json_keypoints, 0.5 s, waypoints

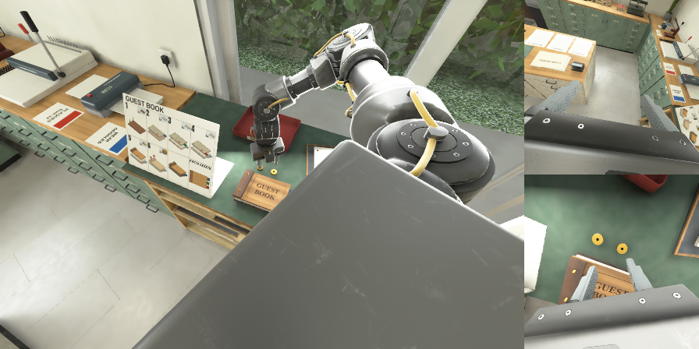R 428 -425 94, 4 -9 -100, -55 -84 5, 52. L 398 562 626, 79 26 -56, 31 -95 0, 110. Base. Head -46 56. Camera 99 -52 755, 39 -40 -83, -72 -69 0
{"right": {"points": [423.4, -414.1, 213.8, 447.5, -394.6, 92.4, 408.1, -454.9, 96.3]}, "left": {"points": [303.4, 531.4, 693.4, 418.0, 500.6, 626.0, 377.9, 624.3, 626.7]}, "base": [0.0, 0.0, 0.000], "head": [-0.806, 0.977]}

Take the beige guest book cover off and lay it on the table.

{"right": {"points": [436.2, -284.8, 208.5, 484.5, -311.3, 95.9, 418.6, -340.7, 97.7]}, "left": {"points": [303.8, 532.2, 692.9, 418.4, 501.2, 625.5, 378.4, 624.9, 626.0]}, "base": [0.1, 0.0, 0.000], "head": [-0.804, 0.976]}
